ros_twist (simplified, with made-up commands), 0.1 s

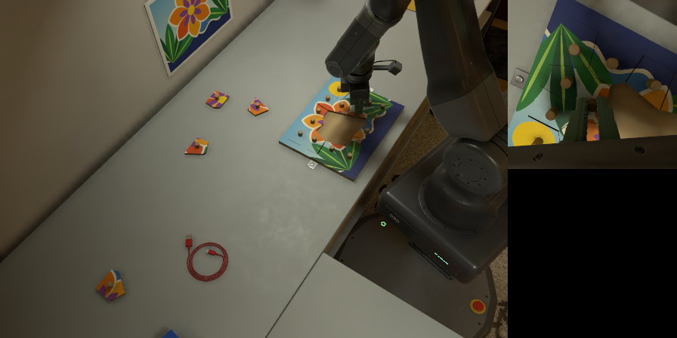R -15 -356 30, -9 8 -99, 70 71 0, 11. Base. Camera 653 114 937, -30 -47 -83, -77 63 -8

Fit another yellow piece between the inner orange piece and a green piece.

twist: {linear: {x: 0.003, y: 0.005, z: 0.004}, angular: {x: 0.00, y: 0.00, z: 0.00}}
gripper: {position: 0.024}
cmd_vel: {linear: {x: 0.000, y: 0.000}, angular: {z: 0.00}}
